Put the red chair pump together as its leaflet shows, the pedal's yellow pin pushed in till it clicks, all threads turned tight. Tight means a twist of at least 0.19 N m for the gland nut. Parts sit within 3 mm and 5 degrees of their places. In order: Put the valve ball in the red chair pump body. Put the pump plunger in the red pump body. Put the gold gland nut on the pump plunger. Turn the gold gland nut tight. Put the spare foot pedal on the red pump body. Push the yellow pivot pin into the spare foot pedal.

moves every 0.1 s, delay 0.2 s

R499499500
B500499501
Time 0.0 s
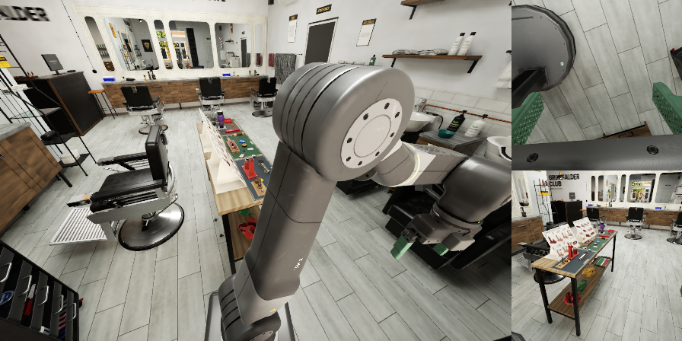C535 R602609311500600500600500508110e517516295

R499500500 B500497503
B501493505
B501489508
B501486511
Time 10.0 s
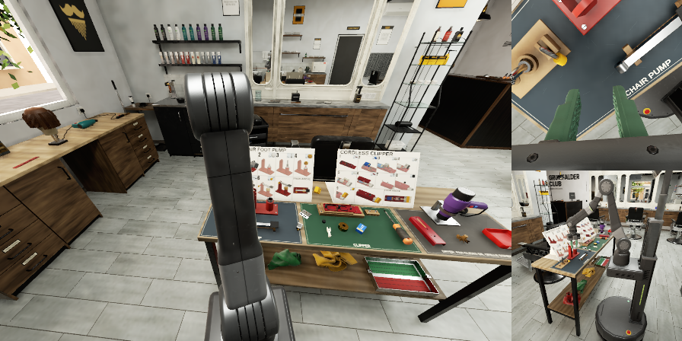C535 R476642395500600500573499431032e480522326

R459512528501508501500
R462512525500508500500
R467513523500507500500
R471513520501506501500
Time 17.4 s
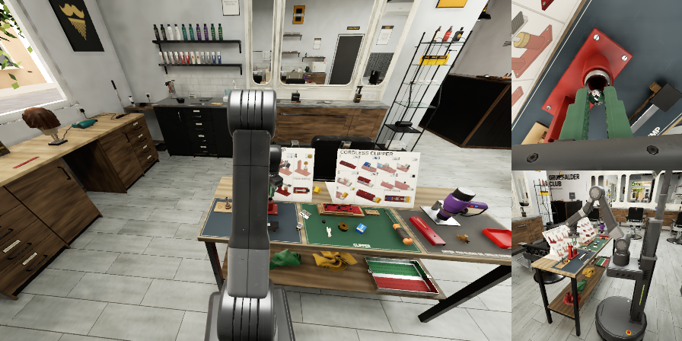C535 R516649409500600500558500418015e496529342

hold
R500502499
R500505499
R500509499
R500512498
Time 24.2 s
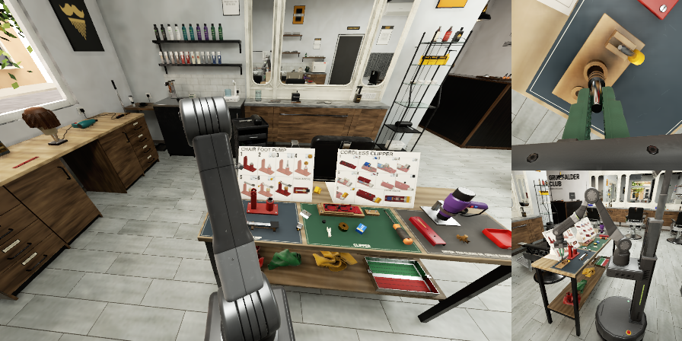C535 R461651412500600500558500418011e471532342

R520467498
R526466497
R532464497
R536464497
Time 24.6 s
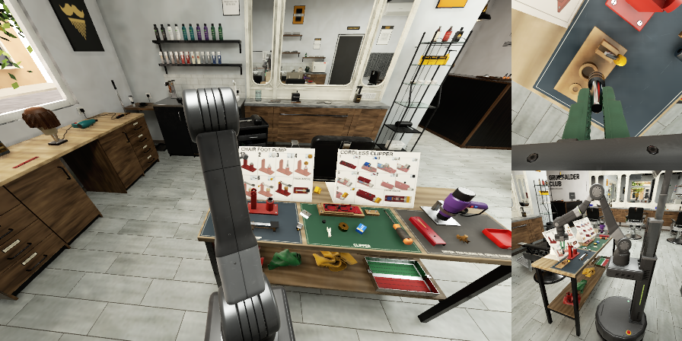C535 R470637411500600500558500418011e477526335

R537465497
R538466497
R538470497
R538482497
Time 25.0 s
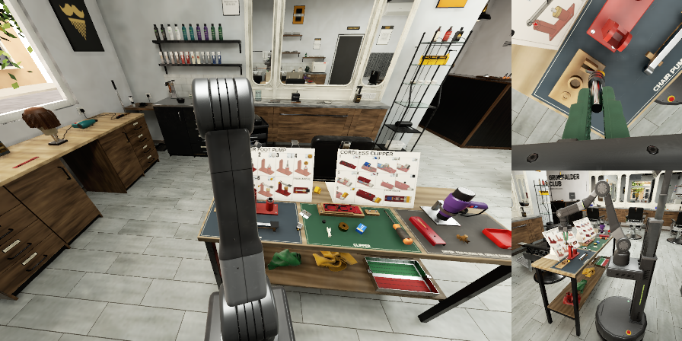C535 R486621410500600500558500418011e485522327

R537497497
R537513497
R536526497
R532532498
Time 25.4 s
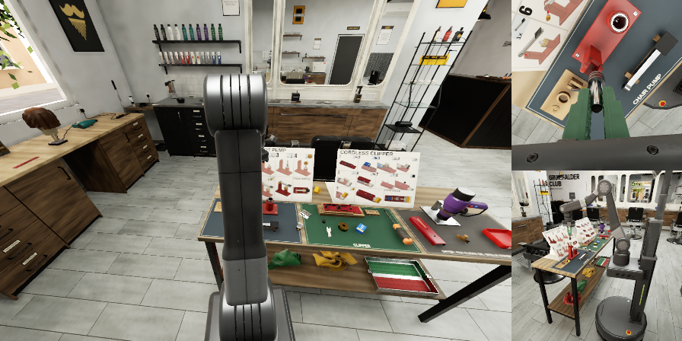C535 R502619410500600499558500418011e491521327

R526533498
R519531498
R512528498
R506521498
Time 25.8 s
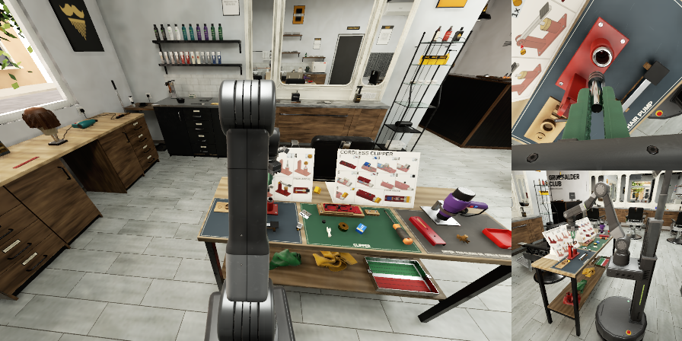C535 R514634409500600499558500418011e495525334

R503512498501500500500
R501505498
hold
hold
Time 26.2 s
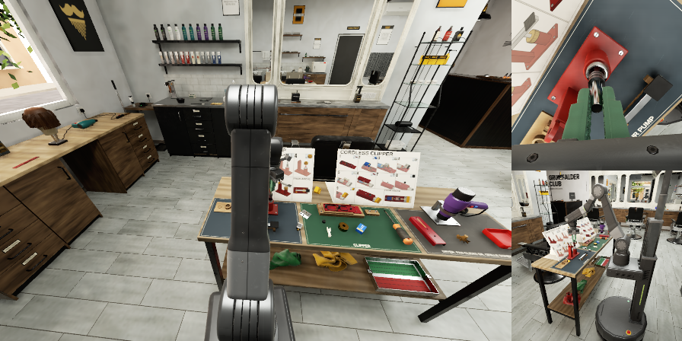C535 R516641409500600500558500419011e496526337

hold
hold
R499499500
hold
R499499499
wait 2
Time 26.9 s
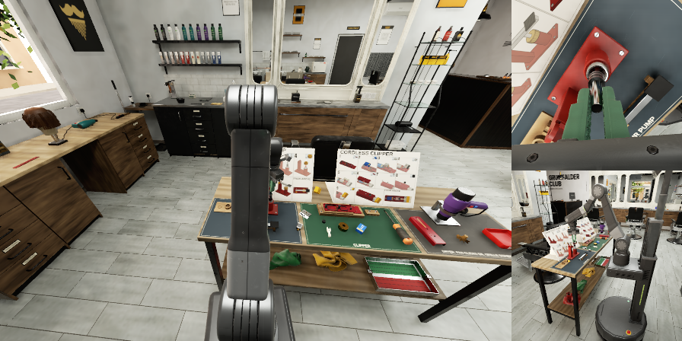C535 R516641409500600500558500419011e496526337

hold
R500501499
R500503499
R500506499
R500508498
R500511498
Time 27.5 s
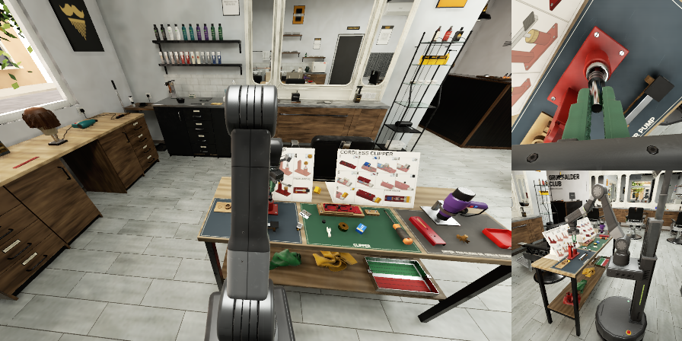C535 R516642409500600500558500419011e496527338

R500514499
R499517499
R499517499
R500513499
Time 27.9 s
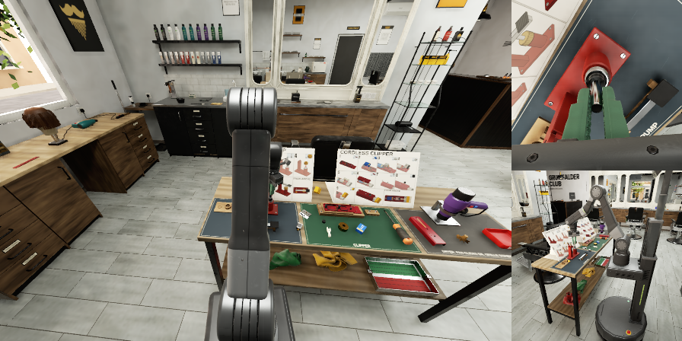C535 R516648409500600500558500418011e496529342

R500508499
R500503499
hold
hold
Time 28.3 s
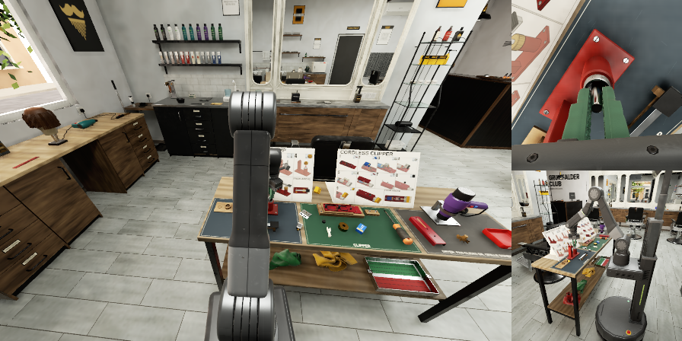C535 R516653409500600500558500418011e496531344

R500500499500500500517
hold
hold
hold
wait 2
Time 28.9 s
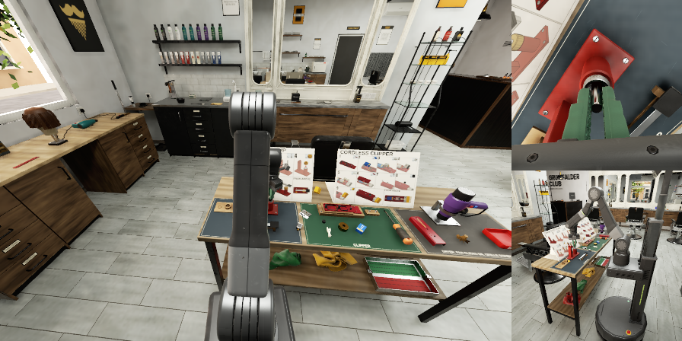C535 R516653409500600500558500419023e496531345

R499496499
R499491499
R501483499
R502475498500499500500
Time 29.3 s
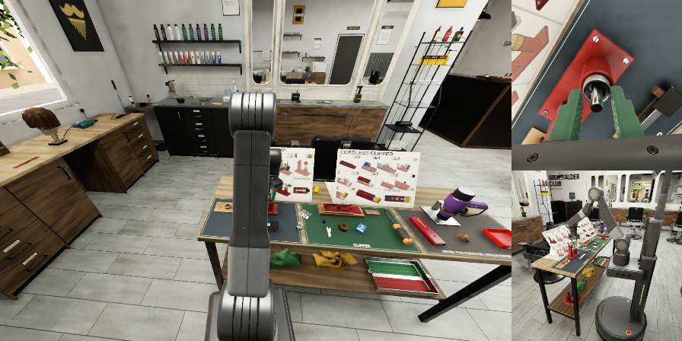C535 R516653409500600500558500419028e496530344

R506469497500498500530
R512466495500497500500
R520470492500495500500
R526477490500493500500
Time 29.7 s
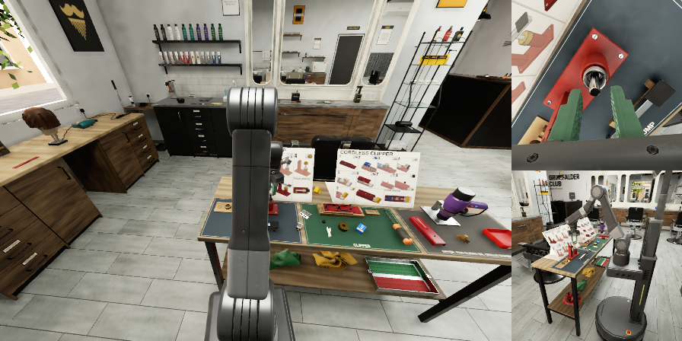C535 R518641408500600500560500420028e497526336

R533488488500492500500
R540501486500491500500
R545510484500491499500
R547514483500490499500
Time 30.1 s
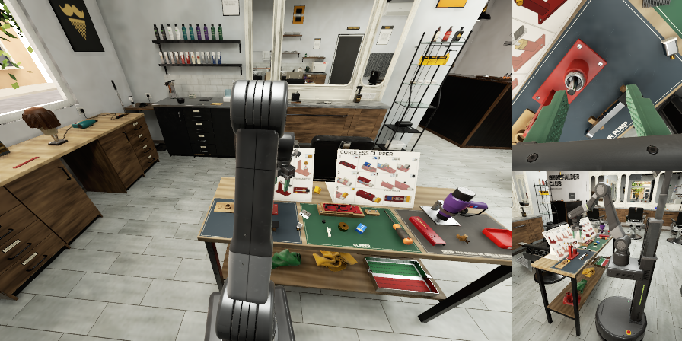C535 R531633404499600500568501427058e503524332

R547515482500490500500
R547515483500490500500
R547515483500489499500
R547515482500489499500
